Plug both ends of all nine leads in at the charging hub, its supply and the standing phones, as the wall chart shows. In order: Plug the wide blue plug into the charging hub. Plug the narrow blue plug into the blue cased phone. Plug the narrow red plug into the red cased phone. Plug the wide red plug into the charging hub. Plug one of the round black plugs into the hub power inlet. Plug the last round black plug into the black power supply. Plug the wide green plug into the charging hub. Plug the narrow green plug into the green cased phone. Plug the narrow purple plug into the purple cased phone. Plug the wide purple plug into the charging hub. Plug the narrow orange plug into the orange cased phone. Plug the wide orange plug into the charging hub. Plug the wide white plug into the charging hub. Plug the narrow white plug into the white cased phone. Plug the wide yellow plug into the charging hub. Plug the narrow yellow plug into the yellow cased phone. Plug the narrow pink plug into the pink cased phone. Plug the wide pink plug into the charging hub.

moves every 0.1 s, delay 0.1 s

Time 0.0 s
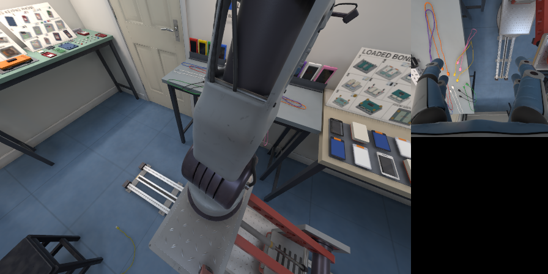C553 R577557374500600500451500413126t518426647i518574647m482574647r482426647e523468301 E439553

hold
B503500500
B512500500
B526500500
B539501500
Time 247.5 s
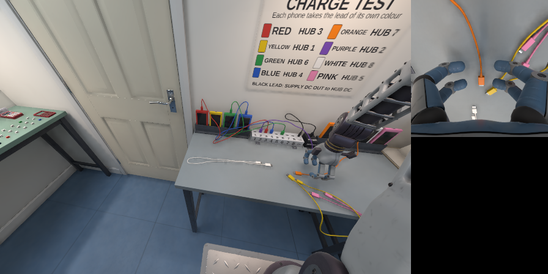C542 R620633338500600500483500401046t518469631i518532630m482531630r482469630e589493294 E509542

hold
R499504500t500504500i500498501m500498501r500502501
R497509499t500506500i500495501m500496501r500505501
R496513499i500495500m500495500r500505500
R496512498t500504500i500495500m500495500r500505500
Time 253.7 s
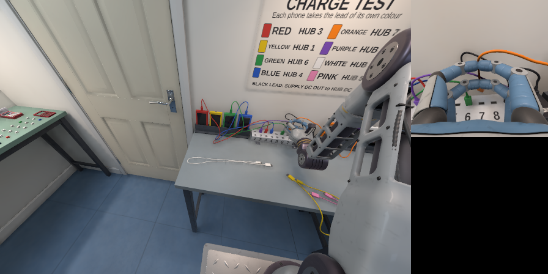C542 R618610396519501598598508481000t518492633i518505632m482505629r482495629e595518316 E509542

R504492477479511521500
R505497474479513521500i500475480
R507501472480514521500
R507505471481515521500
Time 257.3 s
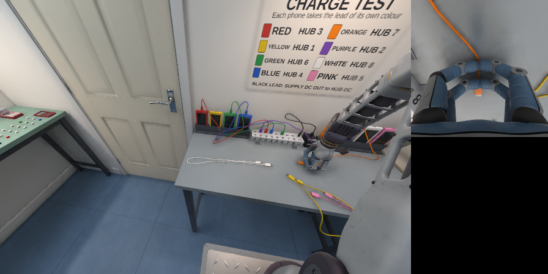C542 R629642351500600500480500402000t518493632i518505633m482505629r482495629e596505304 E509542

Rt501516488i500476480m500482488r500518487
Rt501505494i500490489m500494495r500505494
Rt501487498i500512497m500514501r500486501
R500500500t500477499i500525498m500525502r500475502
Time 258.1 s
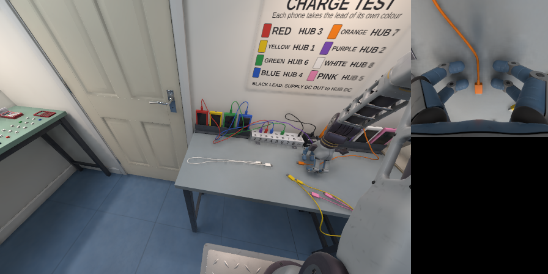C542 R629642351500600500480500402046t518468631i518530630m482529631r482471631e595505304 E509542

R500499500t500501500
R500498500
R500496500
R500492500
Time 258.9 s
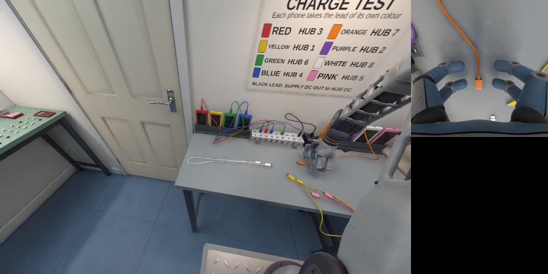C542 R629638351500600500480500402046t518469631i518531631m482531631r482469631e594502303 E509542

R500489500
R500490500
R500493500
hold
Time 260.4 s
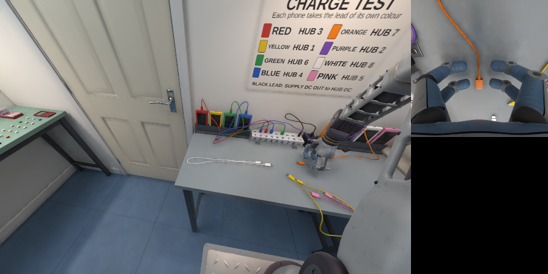C542 R629639351500600500479500402035t518474630i518525631m482525630r482475630e594503303 E509542

R501510500t500502500i500495500m500495500r500505500
R500508500t500503500i500495500m500495500r500505500
R500506500t500504500i500495500m500495500r500505500
R500504500t500504500i500495500m500495500r500505500
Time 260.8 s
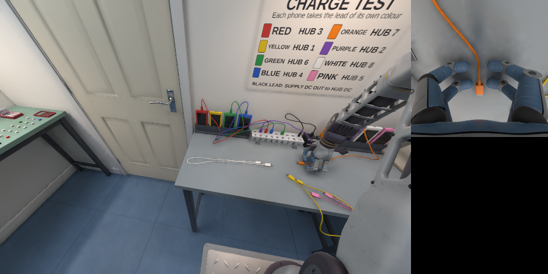C542 R629643351500600500479500402026t518477631i518519631m482519630r482481630e595505305 E509542

R500503500t500504500i500495500m500495500r500505500
Rt500504500i500495500m500495500r500505500
R500502500t500504500i500495500m500495500r500505500
Rt500504500i500495500m500496500r500505500
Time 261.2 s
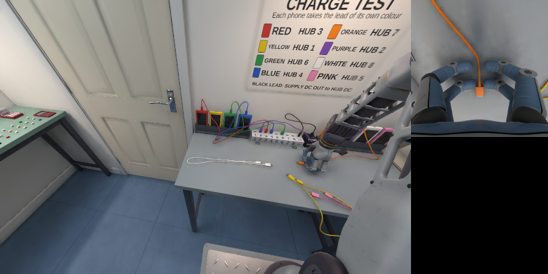C542 R629643352501600500479500402016t518482630i518514630m482513630r482486630e596506305 E509542

Rt500504500i500495500m500496500r500504500
Rt500504500i500496500m500496500r500504500
Rt500504501i500496501m500496501r500504501
Rt500504501i500496501m500501501r500499501
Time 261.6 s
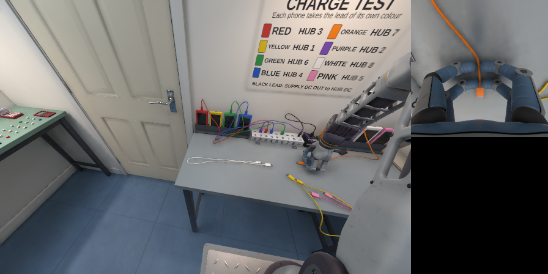C542 R629643352501600500479500402005t518487630i518508630m482509630r482491630e596506305 E509542

Rt500504500i500495500
Rt500505500i500494500
Rt500505500
Rt500501499i500498499m500498499r500502499
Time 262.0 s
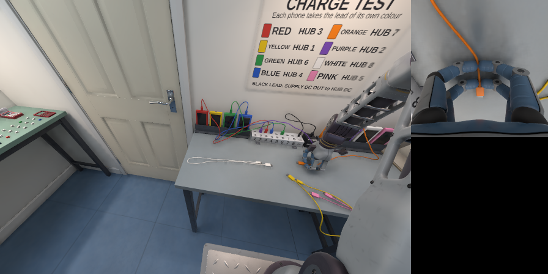C542 R629643352501600500479500402000t518490631i518506631m482510631r482490631e596506305 E509542

Rt500507495i500489493m500489494r500511494
Rt500512491i500481486m500482488r500519488
Ri500482487m500483489r500517489
Rt500509495i500487492m500488493r500512493
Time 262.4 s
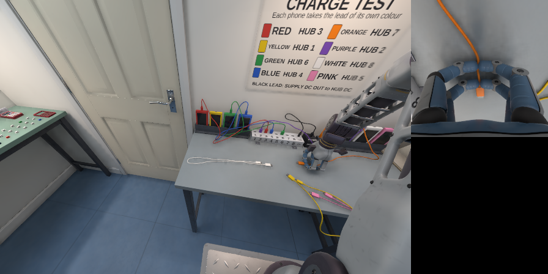C542 R629643352501600500479500402000t519491630i518505630m482508630r482492630e596506305 E509542

Rt500506497i500491495m500492496r500508496
Rt500503498i500495497m500496498r500505498
R499495501501499499500
R499484502504498497500i500494497
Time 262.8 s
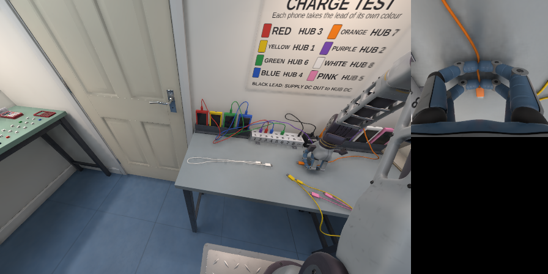C542 R629643352501600500479500402000t519491630i518505630m482507630r482492630e596506305 E509542

R498474506509492493500
R498471510513484488500
R496471514516479484500
R495471517517478482500
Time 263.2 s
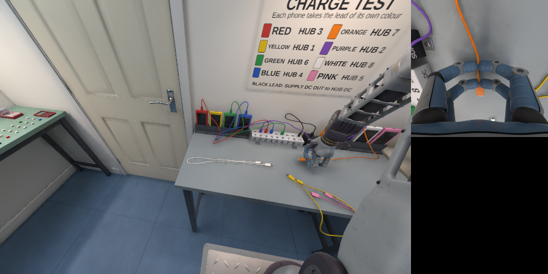C542 R629635354509599511491512401000t519491630i518505630m482508630r482492630e591498300 E509542

R494472520517478482500
R494473522517478482500
R493475524517478481500
R492476526517478480500
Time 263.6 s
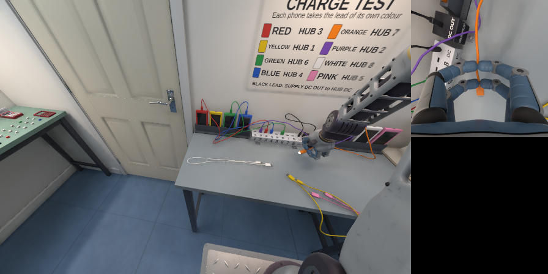C542 R627623363525589539527533409000t519491631i518505630m482508630r482492631e583490293 E509542

R492479528517479480500
R492481529517479480500
R491486530517480479500
R491488530518481478500
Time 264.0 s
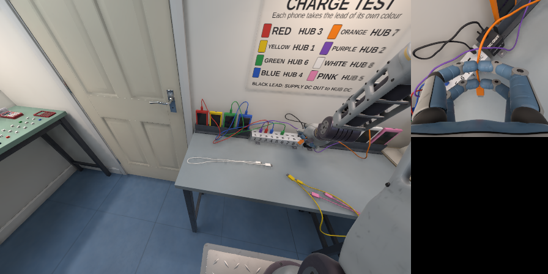C542 R624614375531568566561539431000t519491631i518505630m482508630r482492631e581489293 E509542

R492493529518482478500
R493496529518483478500
R494501527519485478500
R495506524521487478500
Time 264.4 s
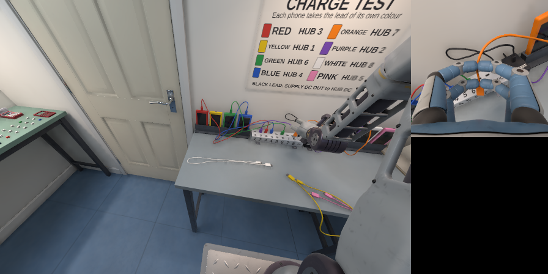C542 R621609387528540587586529459000t519491631i518505630m482508630r482492631e585497302 E509542

R496510520521489479500
R498512516519491481500
R499510510516494485500
R500509506513496489500
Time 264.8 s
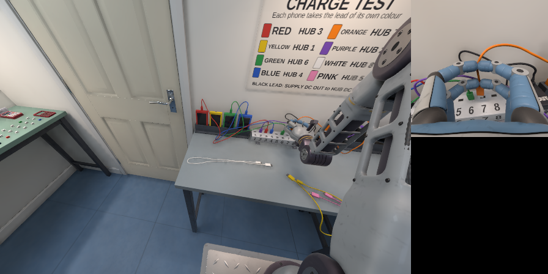C542 R618611396520508598597510479000t519491631i518505630m482508630r482492631e593514315 E509542

R500507503508498494500
R500506502
R500504501
R500503501501500500500
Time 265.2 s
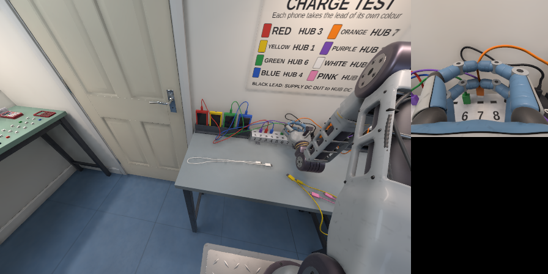C542 R618613398517495598599503483000t519491631i518505630m482508630r482492631e597525320 E509542

R500503500t500505497i500493496m500494497r500507496
Rm500493497
Rt500506496i500492495m500492496r500508495
R501501500i500491495m500492495r500509495
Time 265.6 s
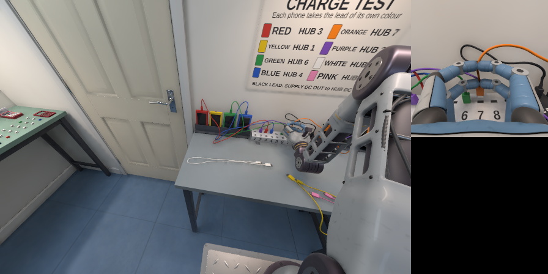C542 R618614398517494598599503483000t519491631i518505630m482508630r482492631e598526320 E509542

Rt500507495i500490494m500491494r500510494
R500501500
hold
hold
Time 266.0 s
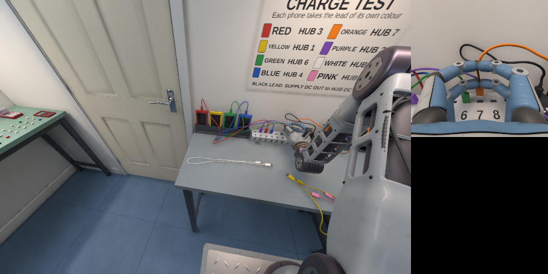C542 R618615398517494598599503483000t519491631i518505630m482507630r482492630e598526320 E509542

hold
hold
Rt500508495i500489493m500490494
Ri500489494
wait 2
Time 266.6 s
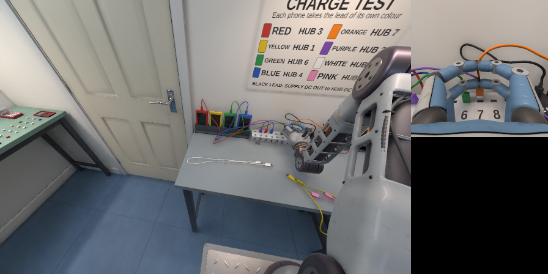C542 R618615398517494598599503483000t519491631i518505630m482507630r482492630e598526320 E509542

hold
R500500500499499500500
R500501500497496499500
R500502500495494498500
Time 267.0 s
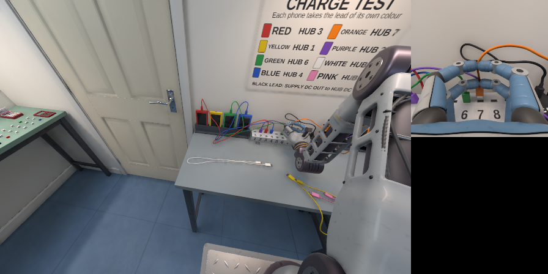C542 R618615398516495599599503484000t519490631i518505630m482507630r482492630e598526320 E509542

R500504501496495498500
R500505501
R500507500
R500506500
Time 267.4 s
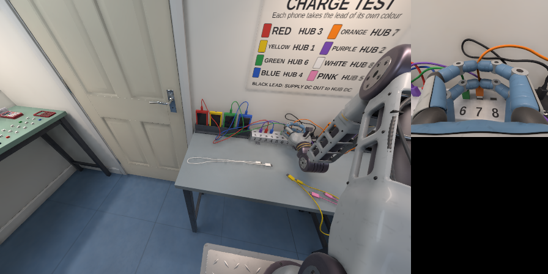C542 R618617398510499599599500490000t519490631i518505630m482507630r482492630e600525319 E509542

R500506500
R500507500i500488493m500489494r500512493
R500508500t500510493i500486491m500487492r500514491
R499510500t500512492i500484489m500485490r500516490
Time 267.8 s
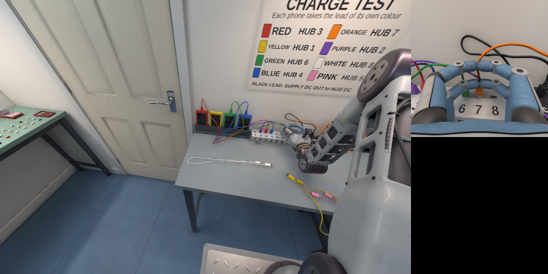C542 R618618398510498599599500490000t519490631i518504630m482507630r482492630e601527319 E509542

R499511499t500513491i500482487m500483488r500518488
R499512499499500501500t500514490i500480486m500481487r500519486
R500511500t500516489i500479484m500479485r500521485
R500513500
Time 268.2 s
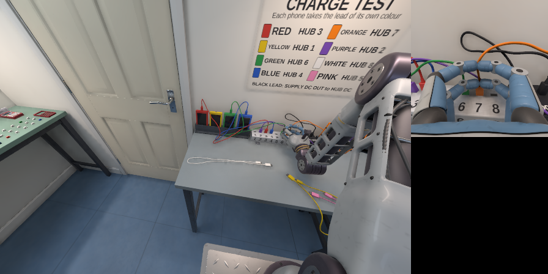C542 R618620398510498599599500490000t519491631i518504630m482507630r482492630e601529320 E509542

R500501500500500500500i500479484
R499500500499500500500
hold
R500501500
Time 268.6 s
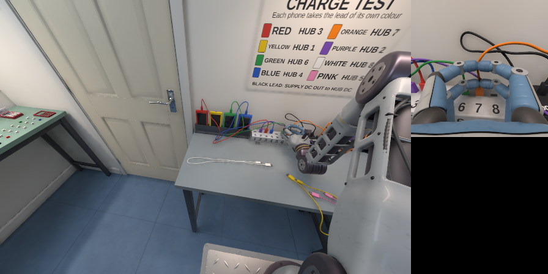C542 R618619398510498599599500490000t519491631i518504630m482507630r482492630e601528320 E509542

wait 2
R499501499
R499500498t499508493i500488490m500488490r500513490
R499500497t499493498i500508498m500506498r500495498
R500499496t500480501i500524500m500521500r500480500
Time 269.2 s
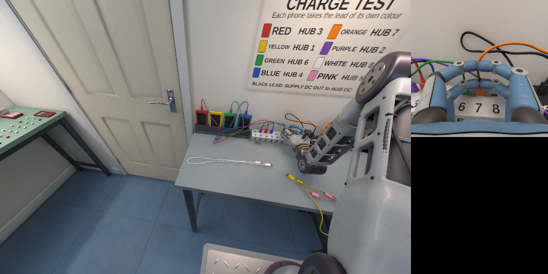C542 R618619398510498599599500490000t519491631i518504630m482508630r482492630e601528320 E509542

R500499492t500477501i500528502m500524501r500476501
R499497488499500500500t500481501i500524502m500521502
R497493484497501499500t500493500i500511501m500510501r500490501
R494488482494501497500t500499500i500503500m500503500r500497500
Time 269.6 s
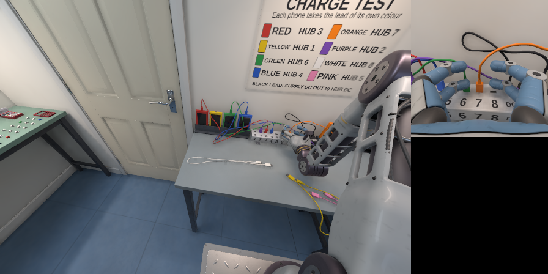C542 R618619395510499599599500490042t518470631i518528631m482528630r482472631e601527319 E509542

R491484486488502490500
R489482491482501482500
R486483493479499478500
R484484492478498477500
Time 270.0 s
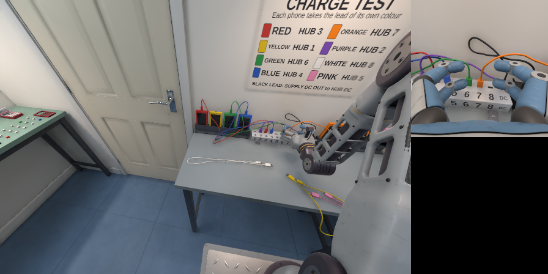C542 R614614389513512598598485489047t518469631i518532631m482531630r482469631e596513312 E509542

R481486491478496478500
R480488490477495478500
R479493487477493479500
R476496485476491480500
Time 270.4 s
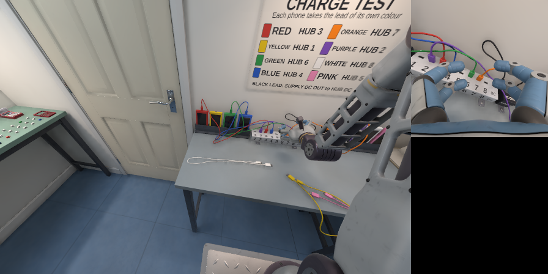C542 R608609385516537591589454503047t518469631i518531631m482531630r482469631e583496302 E509542

R476501481475489482500
R476504479475488484500
R477509476475487486500
R476513475474486488500
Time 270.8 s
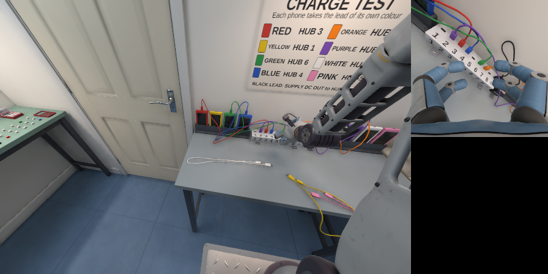C542 R598610378517561577571438533047t518469631i518531631m482531630r482469631e572486292 E509542

R478517473474485490500
R479519473474484491500
R481522473473484493500
R482523474473483496500
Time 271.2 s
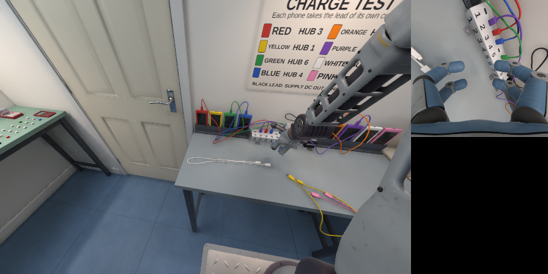C542 R589617366514582555551446567047t518469631i518531631m482531630r482469631e566483288 E509542

R485524476473483498500
R487524479473482501500
R490522484476484503500
R494518489480486504500
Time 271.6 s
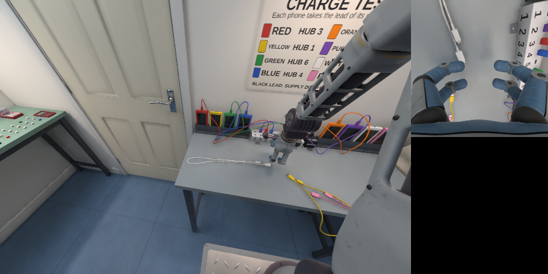C542 R583626355508597524529475592047t518469631i518531631m482531630r482469631e564485293 E509542

R497512493485489504500
R499508497489492503500
R500505499494496502500
R500504500
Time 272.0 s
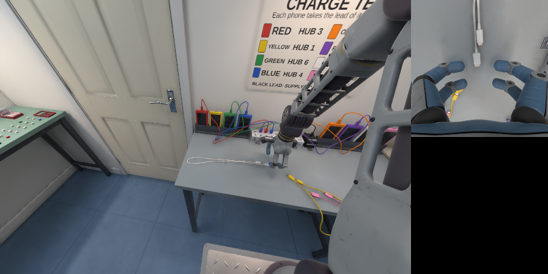C542 R581632351501600501513499599047t518469631i518531631m482531630r482469631e566491302 E509542

R501503499
R500502500
hold
hold
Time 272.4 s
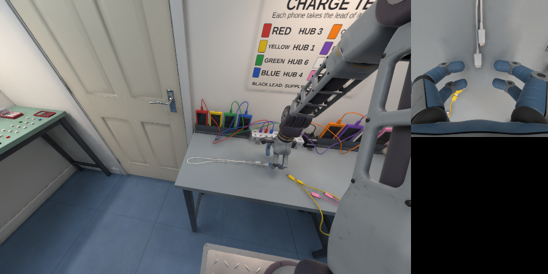C542 R581633351500600500513500599047t518469631i518531631m482531630r482469631e567491302 E509542

hold
R496499500500500505500i500498500m500498500r500502500
R491499500501500511500t500504500i500495500m500495500r500505500
R488502501502500516500t500507500i500491500m500492500r500509500
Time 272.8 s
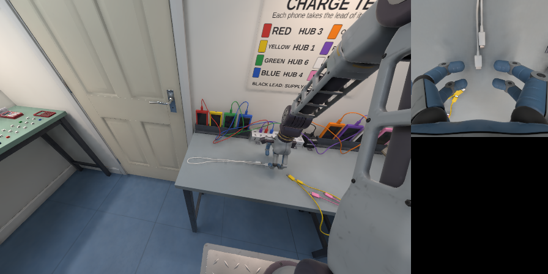C542 R579633351496600500513501599046t518469631i518531631m482531630r482470631e567491302 E509542

R486506501503500518500t500510500i500489500m500489500r500511500
R488509501503500516500t500504500i500495500m500495500r500505500
R490509501502500513500t500502500i500495500m500495500r500505500
R493510501501500509500t500501500
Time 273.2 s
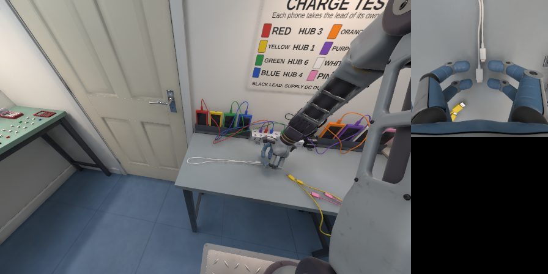C542 R574636351474597503513500599028t518477631i518521631m482521630r482479631e572494303 E509542

R496511500501500505500
R499511500t500504499
R500510500t500502499i500496499m500496499r500504499
R500508500t500506497i500490496m500490496r500510496
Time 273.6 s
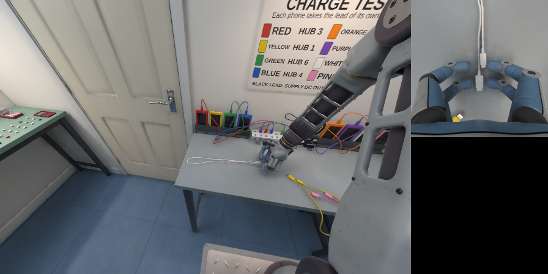C542 R572640352468595504513500599024t518479631i518519631m482519630r482481631e575497307 E509542

R500505500t500499500i500499500m500499500r500500499
R500503500t500500501i500503501m500502501r500497501
R500503500m500505502r500494502
hold
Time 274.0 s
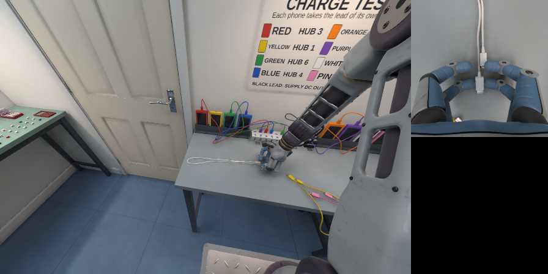C542 R572642352468595505513500599020t518480630i518517630m482517630r482483629e576499308 E509542

hold
Rt500503500i500498500m500500502r500500502
Rt500507500i500495500m500497501r500503501
Rm500496501
Ri500495500m500496501r500504501
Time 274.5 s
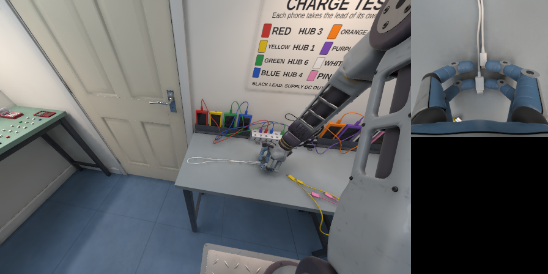C542 R572642352469595505513500599015t518485631i518516631m482516630r482484630e576499308 E509542

Rt500503500i500495500m500496501r500504501
Rt500503500i500495500m500501501r500499501
Rt500503500i500495500
Rt500504500i500495500
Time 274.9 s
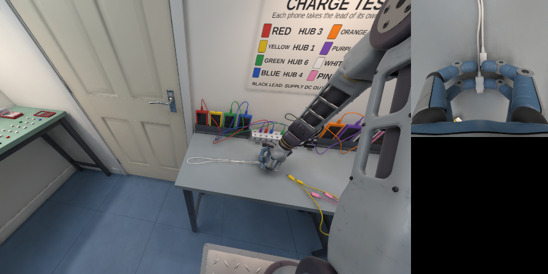C542 R572641352469595505513500599005t518489631i518511631m482515630r482485630e576499308 E509542

Rt500504500i500495500
Rt500504500i500495500
Rt500504500i500497500
Rt500500498i500497497m500497499r500502499
Ri500497497
Rt500500498
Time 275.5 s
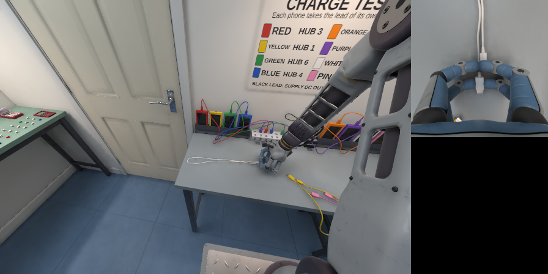C542 R572642352469595505513500599000t518493632i518506631m482515630r482485630e576499308 E509542

Rr500502500
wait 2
R503500500
R506500501
R511499503
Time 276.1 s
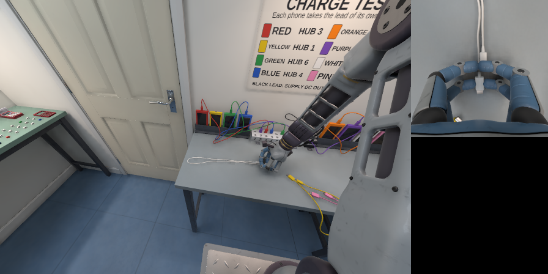C542 R573642352469595504513500599000t518492630i518505630m482514630r482485630e576499308 E509542

R514499504
R518499505
R519499505
R518499505
